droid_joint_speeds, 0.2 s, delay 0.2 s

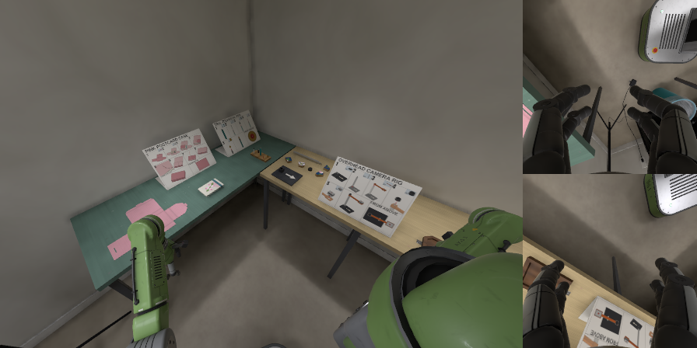R joints 79 10 63 34 128 137 -21, 177 -692 214, 0 0 -100, 34 94 0, 126, tips 18 -74 147, 18 74 147, -18 74 147, -18 -74 147. L joints 3 12 11 92 115 154 111, 505 219 131, 0 0 -100, -100 1 0, 56, tips 18 36 147, 18 -36 146, -18 -36 146, -18 36 146. Torso joints 784. Base. Camera 111 -27 860, 73 -23 -64, -30 -95 0

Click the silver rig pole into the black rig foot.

[0.00, 0.00, 0.00, 0.00, 0.00, 0.00, 0.00, 0.00, 0.000, 0.000, 0.000, 0.000, 0.000, 0.000, 0.000, 0.000, 0.000, 0.000, 0.000, 0.000, 0.00, 0.01, -0.01, -0.01, 0.01, -0.01, 0.01, 0.55, 0.000, 0.000, 0.000, 0.000, 0.000, 0.000, 0.000, 0.000, 0.000, 0.000, 0.000, 0.000, 0.000, 0.130, -0.004, -0.14]
